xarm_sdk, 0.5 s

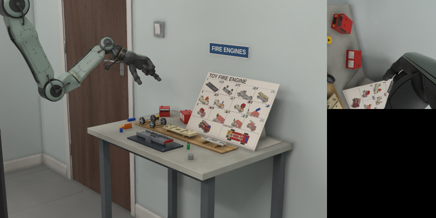R 646 -207 234, 1 -76 -65, 100 1 1, 70, tips 20 -5 149, 19 116 150, 8 53 89, -13 48 80. Base. Camera -820 -1927 648, 65 72 -24, 74 -67 0
arm.set_servo_cartesian([646.1, -206.6, 233.9, 179.4, 49.8, 90.3])
arm.set_gripper_position(519)
arm.move_thumb(19.8, -4.9, 148.7)
arm.move_index(19.3, 116.4, 150.2)
arm.move_middle(7.8, 52.6, 89.4)
arm.move_ring(-13.1, 48.3, 79.8)
base.move(0.0, 0.0, 0.0)

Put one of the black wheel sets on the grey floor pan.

arm.set_servo_cartesian([646.8, -205.9, 233.7, 179.4, 49.8, 90.3])
arm.set_gripper_position(522)
arm.move_index(19.8, 116.4, 149.5)
arm.move_middle(7.8, 52.6, 88.8)
arm.move_ring(-13.1, 48.2, 79.2)
base.move(0.0, 0.0, -2.0)
